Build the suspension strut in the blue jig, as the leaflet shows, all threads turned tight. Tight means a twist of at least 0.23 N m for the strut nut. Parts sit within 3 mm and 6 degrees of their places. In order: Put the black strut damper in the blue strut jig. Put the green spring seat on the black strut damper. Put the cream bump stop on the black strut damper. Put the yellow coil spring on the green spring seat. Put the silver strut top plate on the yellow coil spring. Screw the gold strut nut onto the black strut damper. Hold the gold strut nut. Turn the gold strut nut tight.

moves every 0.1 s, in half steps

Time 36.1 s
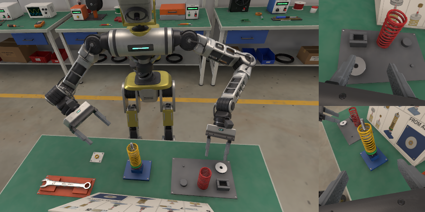C542 R435640366571560463453500411095e369644443 L550670352478568430405500530061e597619452

L551538473500490500500
L521540480e492516489
L503526489
L503506496499498498500
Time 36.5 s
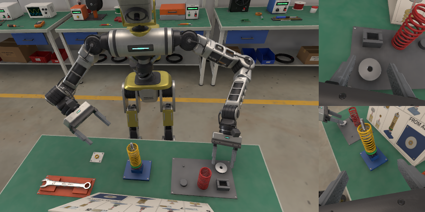C542 R435640366571560463453500411095e369644442 L555676348480568429404500527061e596622450

L500500500
hold
hold
L496512497503500501500
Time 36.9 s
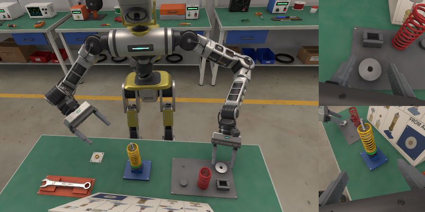C542 R435640366571560463453500411095e369644442 L555676348481568429404500526061e595622451

L495524496
L498528496
L500524500
L498514501
